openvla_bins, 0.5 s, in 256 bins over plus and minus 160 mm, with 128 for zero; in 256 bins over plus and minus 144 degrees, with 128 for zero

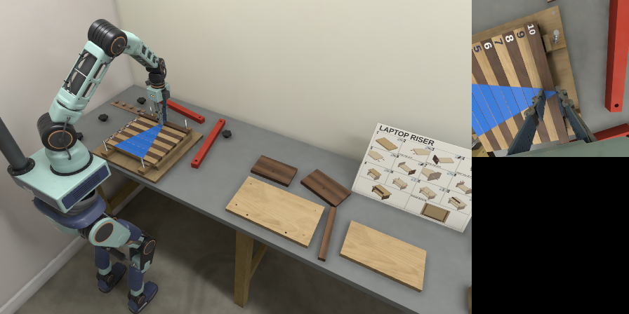R -361 -188 1516, -4 76 65, 48 -56 67, 25. Base. Camera 991, 2 -73 -68

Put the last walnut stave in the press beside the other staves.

130 130 134 123 126 130 28 128 128 128
